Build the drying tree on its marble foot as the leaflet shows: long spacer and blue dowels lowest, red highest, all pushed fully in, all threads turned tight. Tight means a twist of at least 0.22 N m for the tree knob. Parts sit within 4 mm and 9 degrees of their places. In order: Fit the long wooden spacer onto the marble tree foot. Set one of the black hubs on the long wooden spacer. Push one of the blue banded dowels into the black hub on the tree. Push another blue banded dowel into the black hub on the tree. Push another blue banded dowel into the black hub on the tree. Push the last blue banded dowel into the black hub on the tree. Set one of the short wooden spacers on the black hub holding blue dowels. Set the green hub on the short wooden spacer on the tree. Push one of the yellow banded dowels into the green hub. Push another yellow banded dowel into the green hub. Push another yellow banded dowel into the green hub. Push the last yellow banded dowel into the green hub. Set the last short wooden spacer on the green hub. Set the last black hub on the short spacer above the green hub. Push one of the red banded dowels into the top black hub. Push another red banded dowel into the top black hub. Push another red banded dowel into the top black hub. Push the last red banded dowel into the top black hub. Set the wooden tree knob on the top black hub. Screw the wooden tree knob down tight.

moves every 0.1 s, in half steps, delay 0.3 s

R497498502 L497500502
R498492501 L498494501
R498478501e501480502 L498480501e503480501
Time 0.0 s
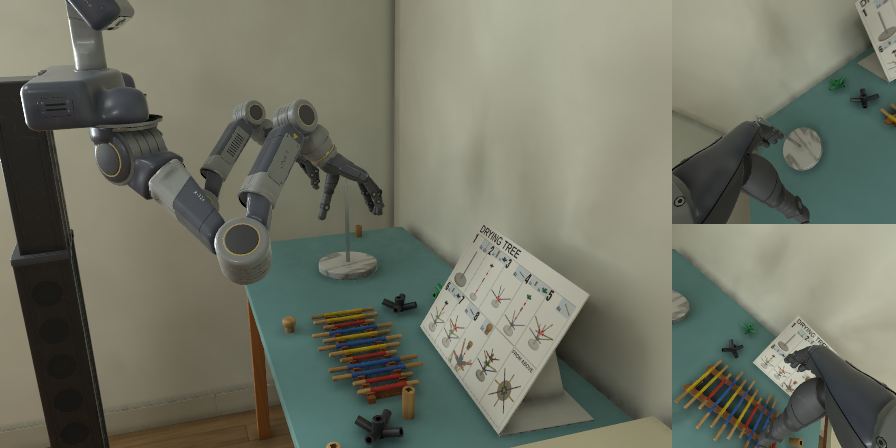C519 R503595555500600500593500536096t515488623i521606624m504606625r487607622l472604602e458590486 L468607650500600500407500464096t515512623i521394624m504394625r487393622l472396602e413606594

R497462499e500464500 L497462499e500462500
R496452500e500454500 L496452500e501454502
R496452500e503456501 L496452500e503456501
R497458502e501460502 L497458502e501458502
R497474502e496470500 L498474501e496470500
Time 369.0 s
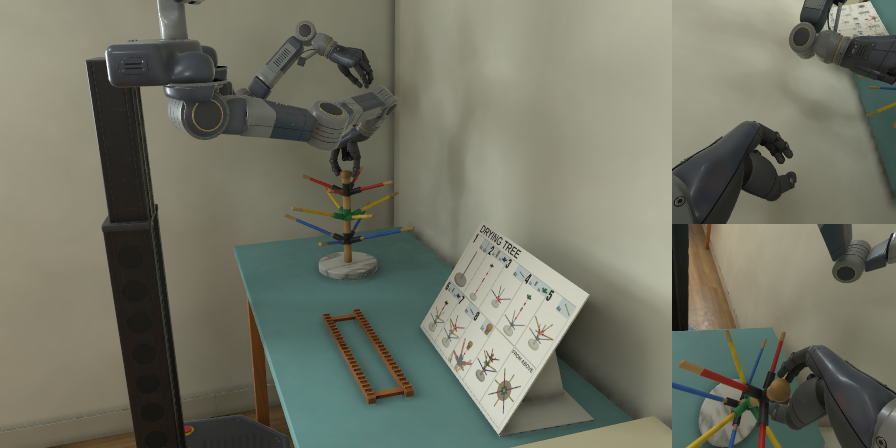C519 R503603675500600500418500557037t515520625i523573625m506573625r490540566l479539559e490555596 L517545733552581526433520571019t515470624i524436626m506436625r490460566l479461560e422561733

R497498495500502500500t501503499i500499500m500499500
R498498497500508500500t501508498i500497499m500497499r500500498l500500499
R500500496500534500500t502514496i499494498m500494497r500500497l501500497e519512454
R499498494502562499500t502514496r500500497
R497498495502580499500t502515496i499492498m500493497r500500497l501501497
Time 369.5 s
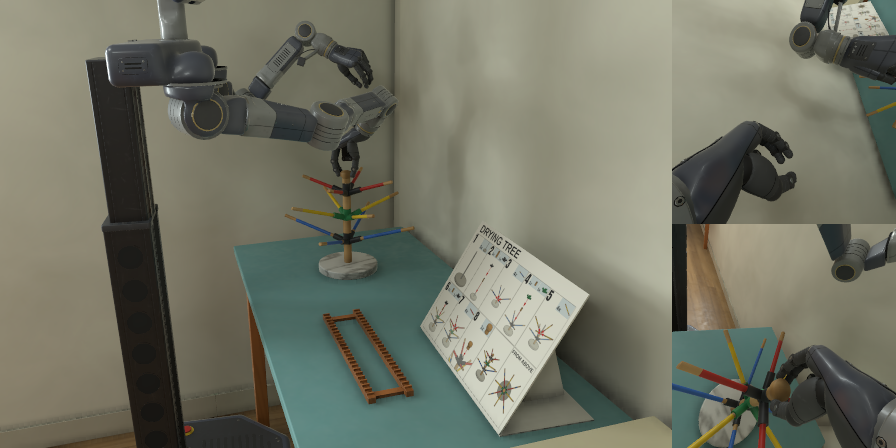C519 R503603675500600500419500558028t515525625i524568626m506568626r490540566l479539559e490556595 L517545733552582526433520571019t515470624i524436626m506436625r490460566l479461560e422561733

R498498497500590500500t502514497r500500497
R498498497500592500500t502513497r500500497l500500498e515502437
R498498497502588499500r500500497l500500498e511498456
R498498497502584499500
R498498497500584500500r500501497l500501498
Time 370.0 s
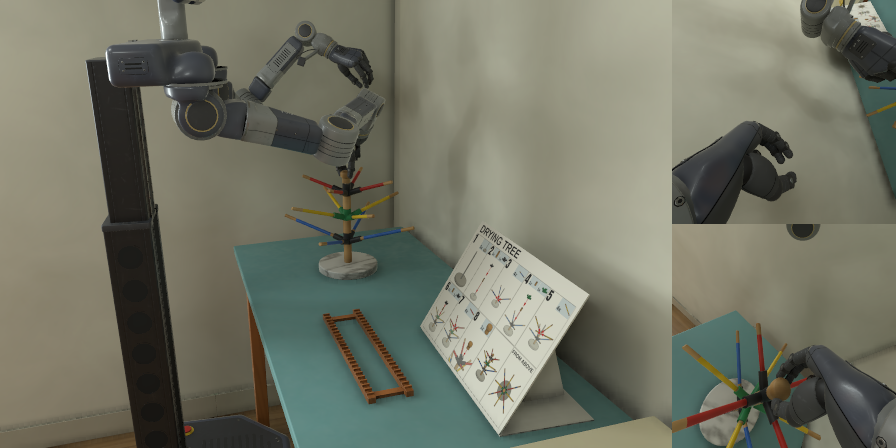C519 R503603675500600499463501593025t514528624i524568625m506568625r490540562l479540555e496562578 L517545733552582526433520571019t515470624i524436626m506436625r490460566l479461560e422561733

R499498498500584500500
R499498498500590500500
R499498498500594500500t503514496r499501499l500501499
R499498498499596498500
R499498498499596498500e476488580
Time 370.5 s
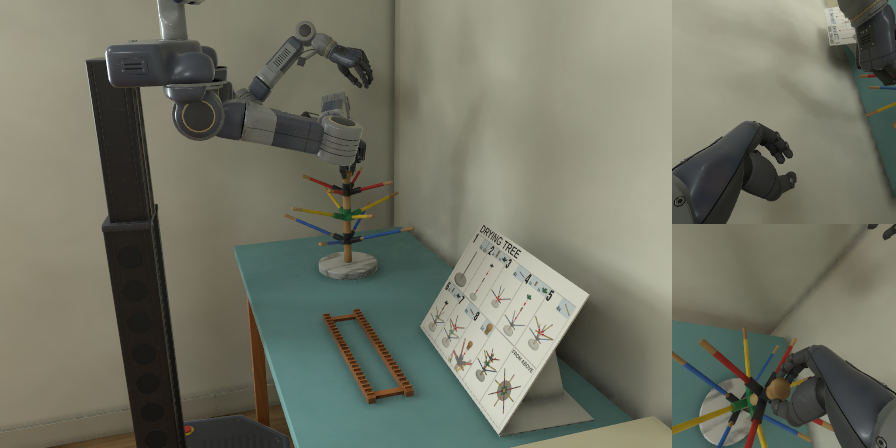C519 R503603674500600499534501594025t514527624i524568625m506568625r490541558l479540553e498560572 L517545734552582526433520571019t515470624i524436626m506436625r490460566l479461560e422561733

R499498498502596499500m500494498r500502499
R499498498502590499500
R501498497499556498500
R501498497497520499500
hold
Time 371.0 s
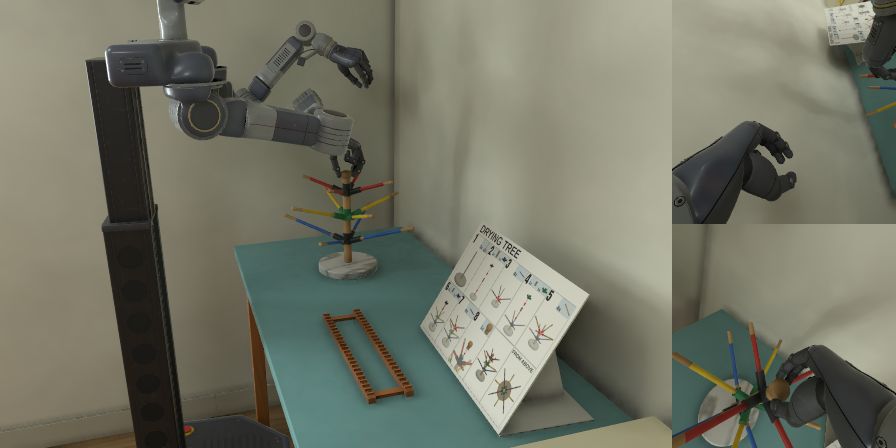C519 R502603674500600500594500534025t515527624i524567625m506567624r490542557l478542551e493558590 L517545733552582526433520571019t515470624i524436626m506436625r490460566l479461560e422561733

hold
Rt502511497i499495499m500496499
R501498497500492500500t500504500i500498500m500499500
R501498497501454502500t500499500i500501500m500501500e523498458
R501500497501414502500t500498500i500502500m500502500
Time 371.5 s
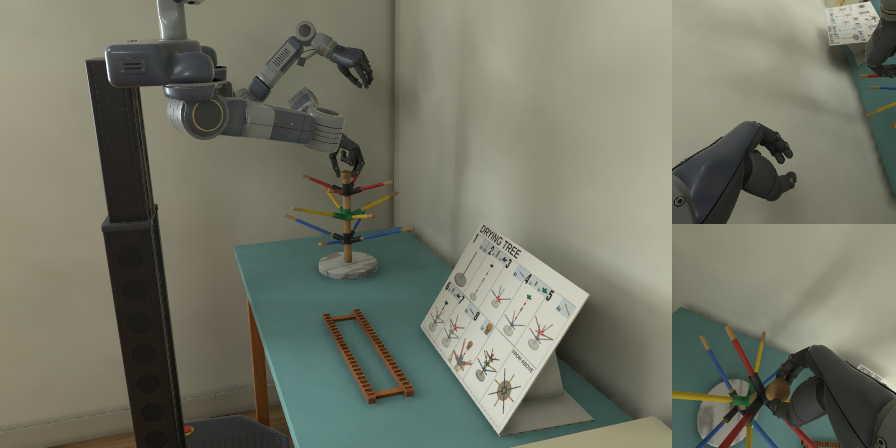C519 R502603675500600500600500500025t515526624i524567625m507567624r490543556l478542551e489558597 L517545733552582526433520571019t515470624i524436626m506436625r490460566l479461560e422561733

R500500496500394500500t499498500i500504500m500504500e537504407
R497500495500392500500t499498500i500504500m500504500
R496498498501398502500m500502500e519504428
R496498500501404502500t500498500m500501500r500499502l500499502e513494445
R497496499503410501500m500501500r500500504l500499503
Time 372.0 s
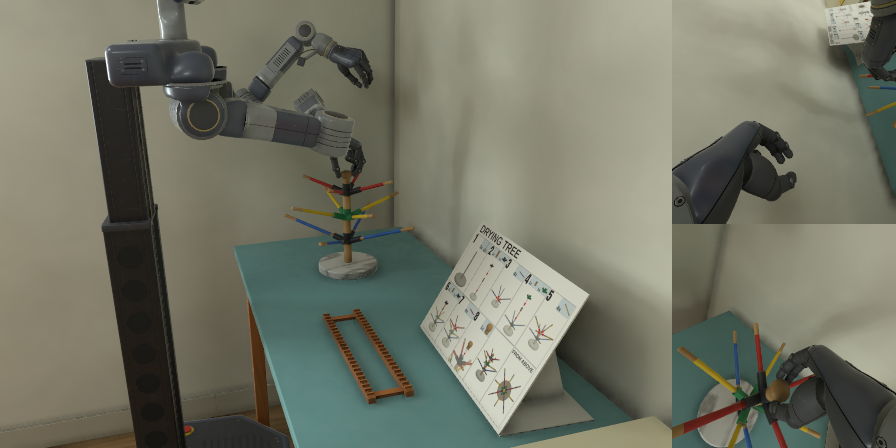C519 R503603675500600499586500551031t515523625i524569625m506569625r490543556l478542551e495558583 L517545733552582526433520571019t515470624i524436626m506436625r490460566l479461560e422561733

R497496499503414501500r500499504l501497504
R499498498501416502500r500497504l501499505
R499498498502414503500r500497504
R499498498502414503500r500498504l500500503
R499498498503414501500r500500502e488488561
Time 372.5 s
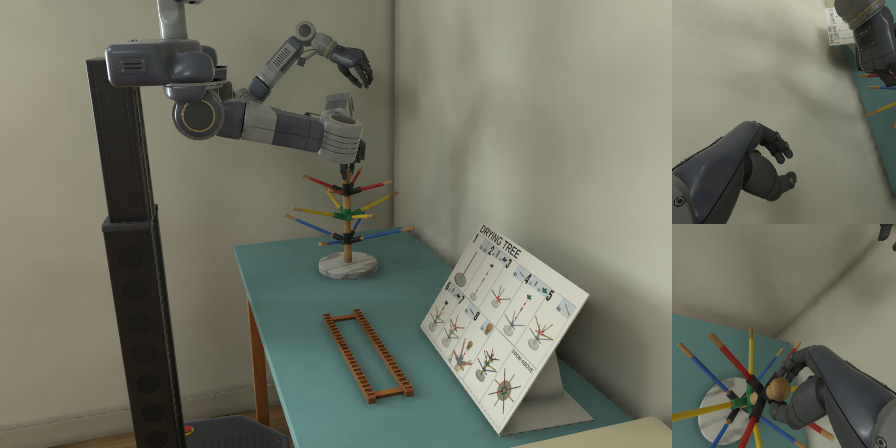C519 R503603674501600499516501599036t515521625i524572625m507572625r490542560l478540554e498559571 L517545734552581526433520571019t515470624i524436626m506436625r490460566l479461560e422561733

R497498499502414499500r500500502l500500501
R497496499502418499500
R496498498500448500500r500501502
Rl501500501
hold
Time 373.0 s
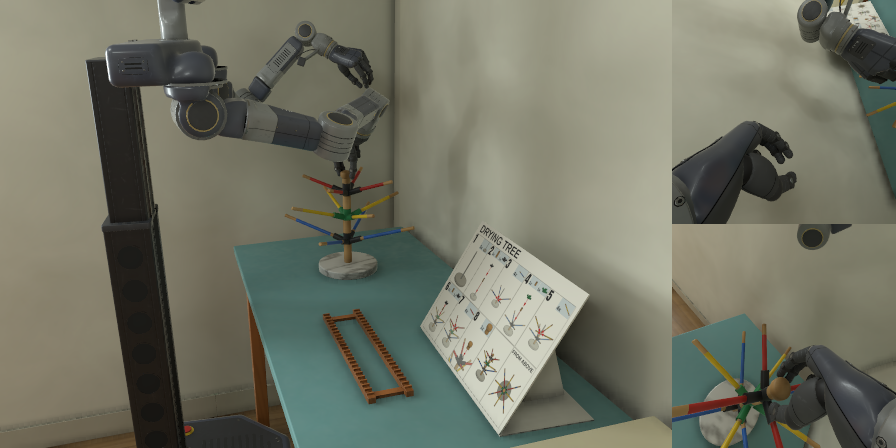C519 R503603675500600500440500580036t515521625i524572625m507572625r490540564l478539559e495559584 L517545733552582526433520571019t515470624i524436626m506436625r490460566l479461560e422561733

hold
hold
Rt500506500i499496500m500497501
Ri499495500m500496501
R496498498t500506500i500495500m500495500
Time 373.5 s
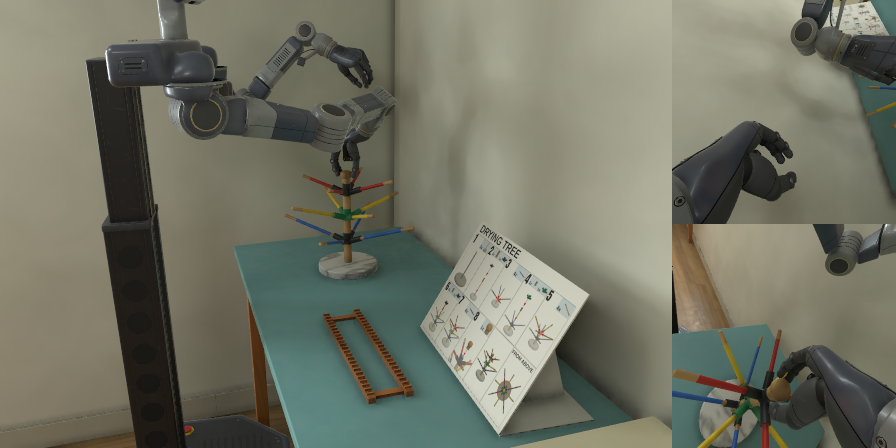C519 R503603674500600500423500564036t515521625i524572625m507572625r490540566l479539560e492556592 L517545733552581526433520571019t515470624i524436626m506436625r490460566l479461560e422561733

R497498495502502499500i500501500m500494500
Ri500499500m500499500
R500498496500508500500t501508498i499496499m500497499r500500499l500500499
R498500497500538500500t501512497i499494499m500495498r500500497l500500497
R498500497500570500500m499494497e524522427
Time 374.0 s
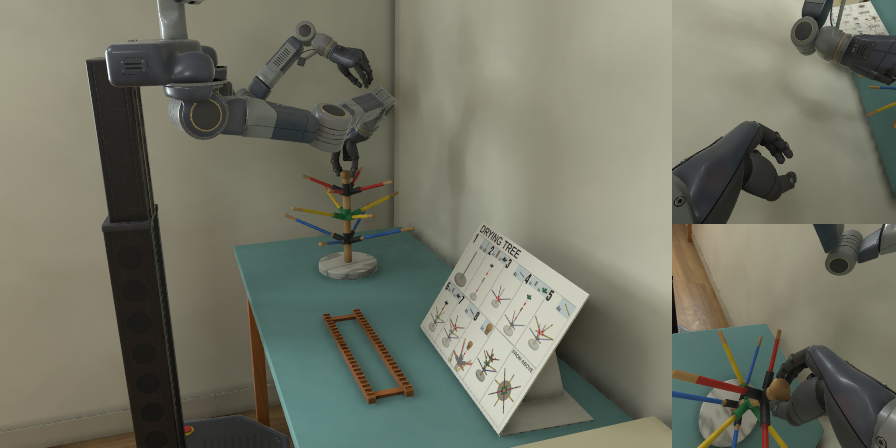C519 R503603675500600500424500565028t515525625i524569626m507568626r490540566l479539560e492556591 L517545734552582526433520571019t515470624i524436626m506436625r490460566l479461560e422561733

R500498496500584500500t501512497i499494499m499493498r500500497l501500497
R498498497500588500500t502513497i499493499r500500497l501501498
R498498497500588500500t502514496i499492498m500492497r500500497l501500498
R498500497502586499500t502515496i499491498m500491497r500500497l500500498
R499498498502584499500r500500497l500500498
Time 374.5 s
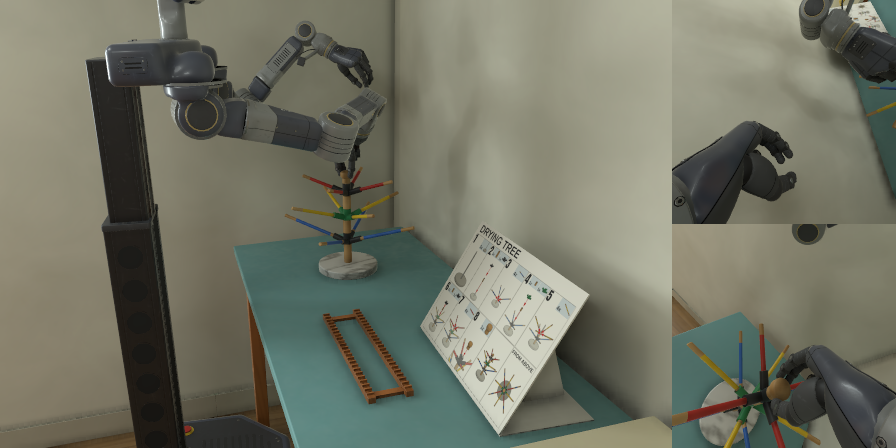C519 R503603674500600499458501591026t515527624i524569626m506568625r490540563l479539557e496560578 L517545733552581526433520571019t515470624i524436626m506436625r490460566l479461560e422561733

R499498498500584500500i499492498m500492497l500500498
R499498498500586500500r500501497l500501498
R499498498500590500500
R501498497500594500500
R501498497500596500500r499501499l500501499e480490575
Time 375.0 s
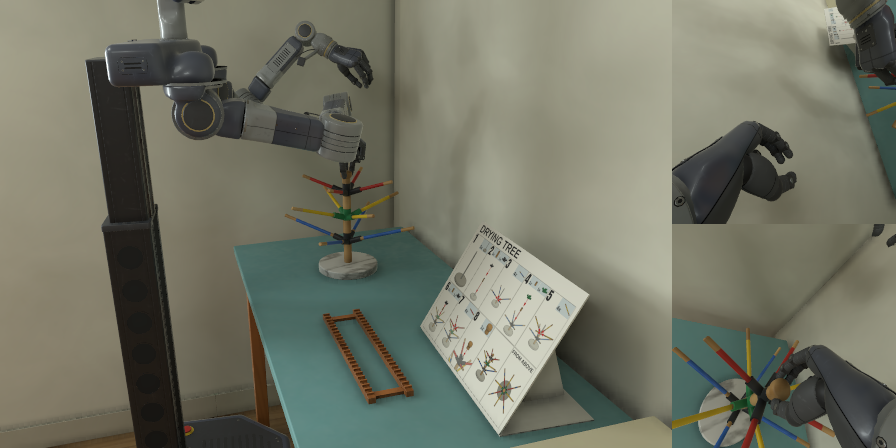C519 R503603674500600500536500593025t515527624i524568626m506567625r490540559l479540553e498558572 L517545733552582526433520571019t515470624i524436626m506436625r490460566l479461560e422561733

R501498497500596500500
R501498497499596498500
R501498497499586498500r500502499e458494582
R500498496500552500500
R500498496500518500500
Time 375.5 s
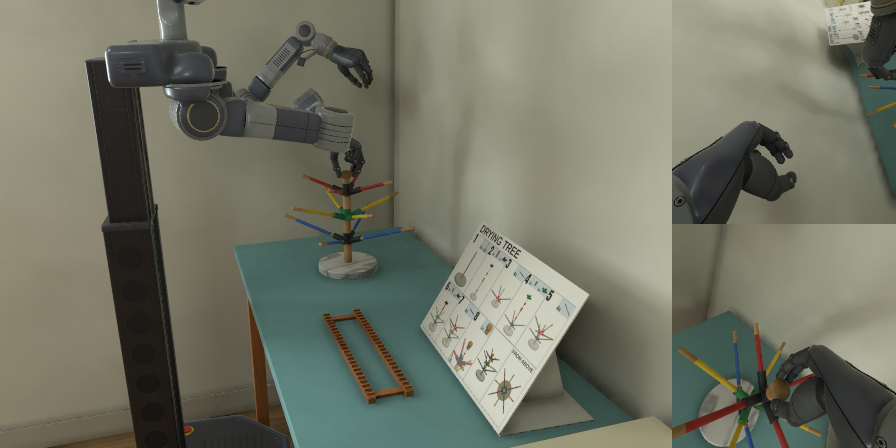C519 R502603675499600500595501533025t515527625i524567625m506567625r490542557l478541551e494556588 L517545734552582526433520571019t515470624i524436626m506436625r490460566l479461560e422561733

hold
hold
Rt501511498i499495499m500496499
R500500496500492500500t500503500i500499500m500499500
R501500497500458500500t500499500i500501500m500501500
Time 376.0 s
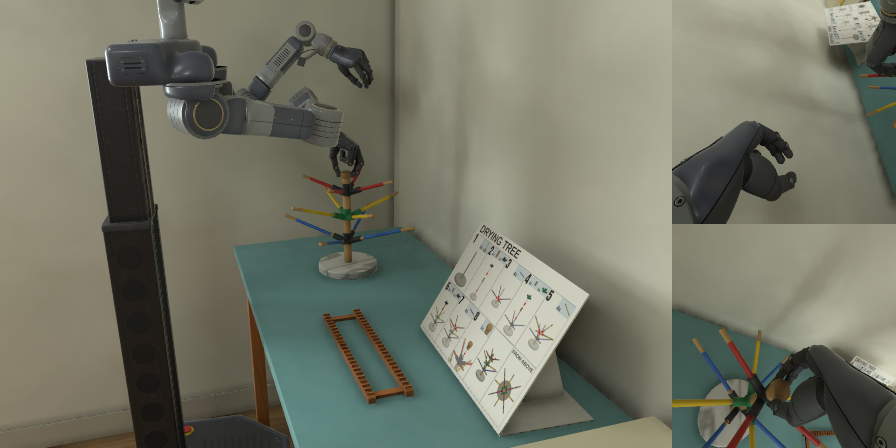C519 R502603675500600500600500492025t515526625i524567625m506567625r490543556l478542551e488556599 L517545734552582526433520571019t515470624i524436626m506436625r490460566l479461560e422561733

R500500496500420500500t500498500i500502500m500502500e537500431
R499500494501404502500t499498500i500504500m500504500
R498500497501400502500t499496499i500505500m500505500e532504415
R496500498501398502500r500499502l500499504
R495498499500400500500t500498500r500498506l500499503
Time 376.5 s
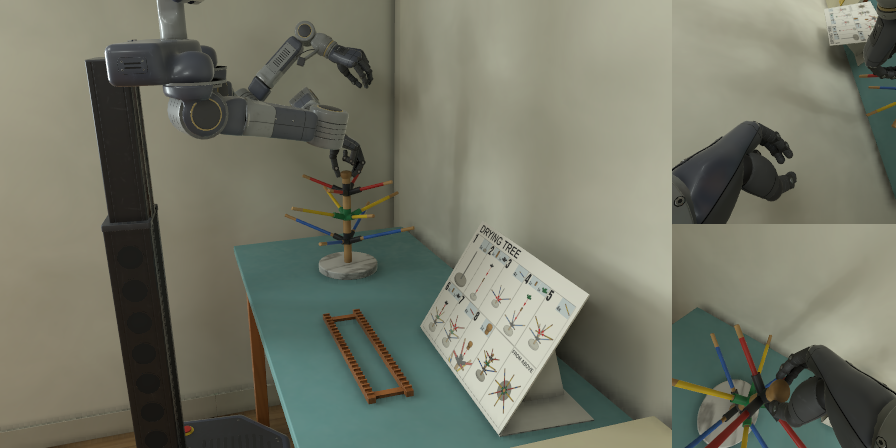C519 R503603675500600499598500522029t515523625i524568625m506568625r490543556l478542551e493556591 L517545734552581526433520571019t515470624i524436626m506436625r490460566l479461560e422561733

R496496500503406501500r500499504l501498506e510498452
R497496499503412501500t501501500r500498506l501499504
R499496498503416501500r500499505l500500503
R497498499501416502500r500498503l500500502
R497498499501416502500r500500502
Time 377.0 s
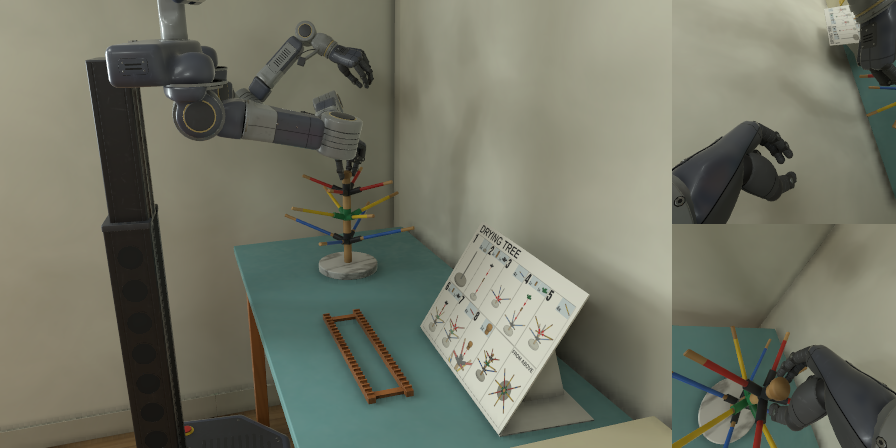C519 R503603674500600498543501590038t514520625i524573625m506573625r490541560l478540555e498557572 L517545733552582526433520571019t515470624i524436626m506436625r490460566l479461560e422561733

R496498498501412502500e488504549
R496498498503412501500l500500501
R497498499503416501500
R499500498500420500500
R499498498502436499500
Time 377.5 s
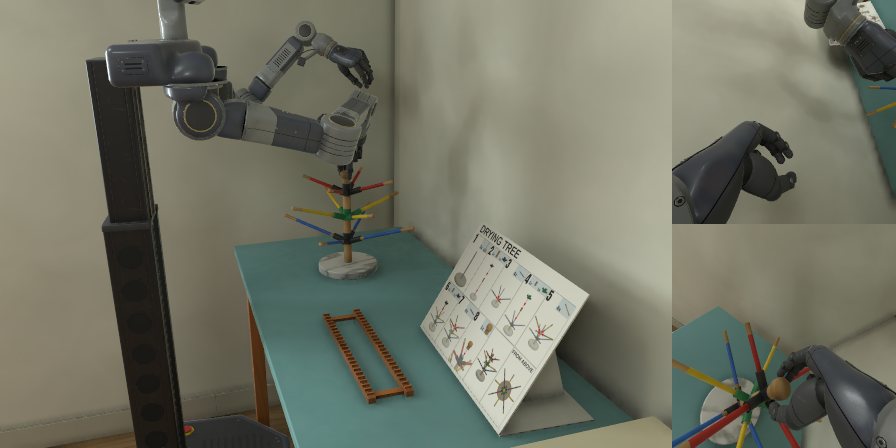C519 R503603674500600499473501596037t515521624i524573625m506573625r490540565l478539559e497560577 L517545733552582526433520571019t515470624i524436626m506436625r490460566l479461560e422561733

R496498498502468499500
R499498494
hold
hold
hold
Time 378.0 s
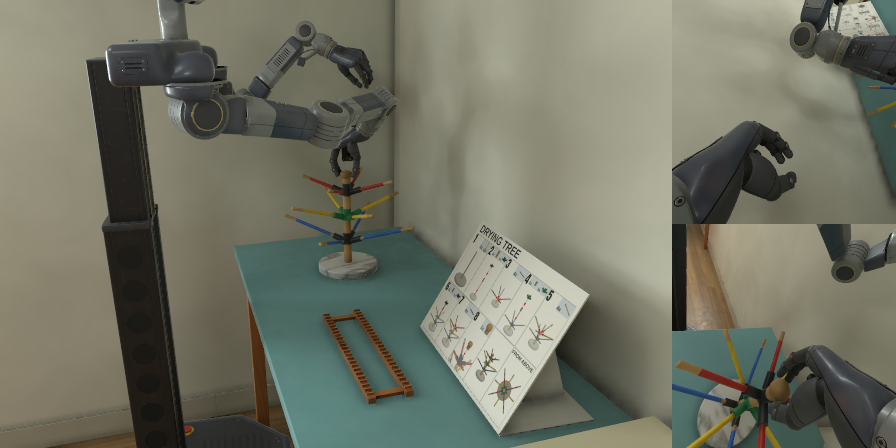C519 R503603675500600500418500557037t515521624i524573625m506573625r490540566l478539560e490555595 L517545734552582526433520571019t515470624i524436626m506436625r490460566l479461560e422561733

Rt500503500i500496500m500497500
Rt500505500i500494500m500495500
R498498497500502500500m500495500
Rt500504500i499494500m500495500
Rt500504500i499500500m500499500
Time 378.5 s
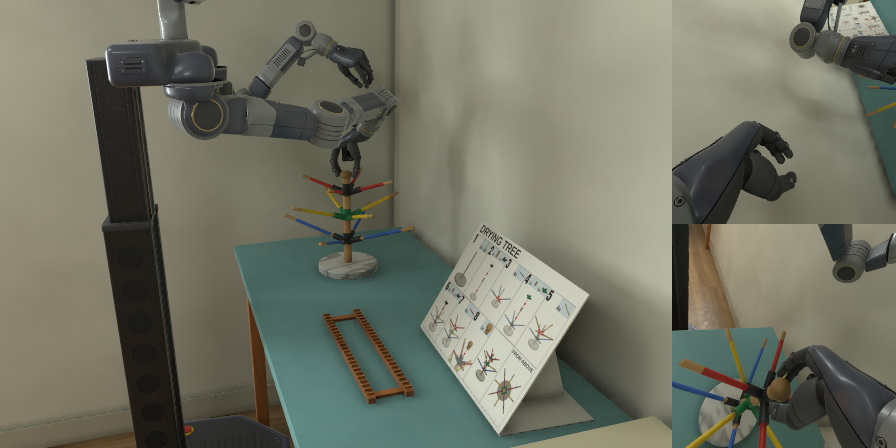C519 R503603675500600500418500557036t515521624i524572626m506572625r490540566l478539560e491555595 L517545733552582526433520571019t515470624i524436626m506436625r490460566l479461560e422561733

R499500494500506500500t500503499i499497499m500498499
R500500496500534500500t500508498i499495498m500496498r500500498l501500498e520512460
R498500497500562500500t501513497i499491498m500492497r500500497
R499498494500578500500t501513497r500500497l501500497
R500498496502586499500r500500497e522512421
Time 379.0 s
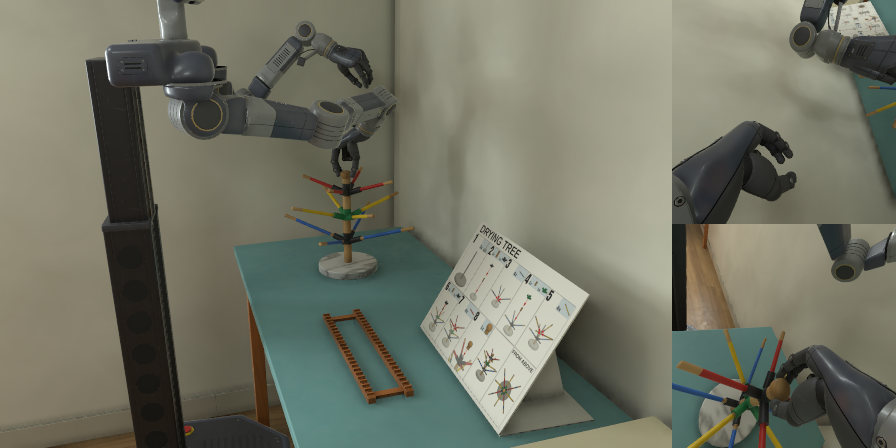C519 R503603675500600500419500559028t515526625i524569626m506569626r490540566l478539560e491555594 L517545734552581526433520571019t515470624i524436626m506436625r490460566l479461560e422561733

R500498496502588499500t502512497i499491498m499492498r500500497l501500498
R498498497500586500500r500500497l500500498
R499500498500584500500r500500497l500500498e506492475
R500498496502584499500
R500498496502582499500r500501497l500501498
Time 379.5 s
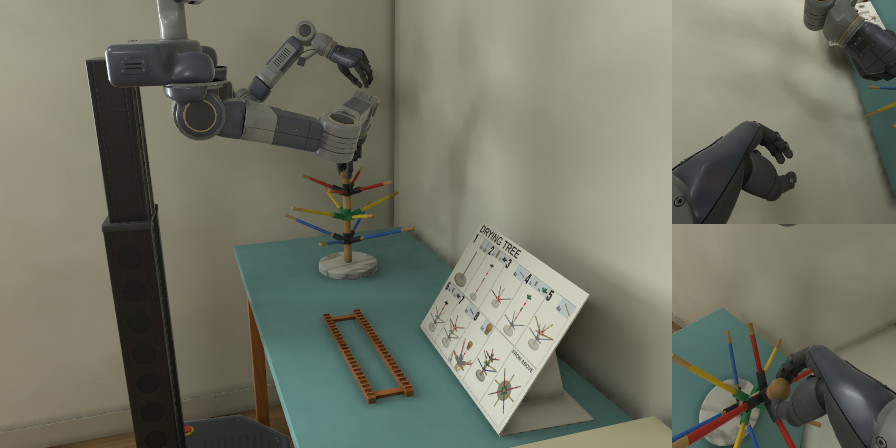C519 R503603674500600499476501597025t515527624i524568626m507568625r490540562l479540556e498559574 L517545733552581526433520571019t515470624i524436626m506436625r490460566l479461560e422561733

R500500496500584500500
R500500496500590500500e493482551
R501500497500596500500r499501499l500501498
R501498497499596498500
R501498497499596498500t501510497i498493498m500495498r500501499e469496587
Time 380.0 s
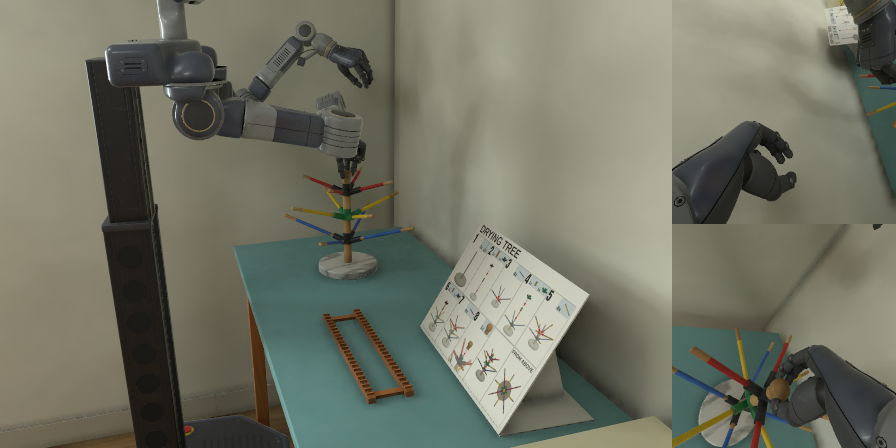C519 R503603674500600500552500586025t515527624i525567626m506567625r490541558l479540553e499556573 L517545734552582526433520571019t515470624i524436626m506436625r490460566l479461560e422561733

R500498496500596500500t501509498i498495499m500497499r500502499
R500498496500568500500t501510498
R500498496499528498500
R499498494t501511498
R499498494500500500500t501513497m500497499
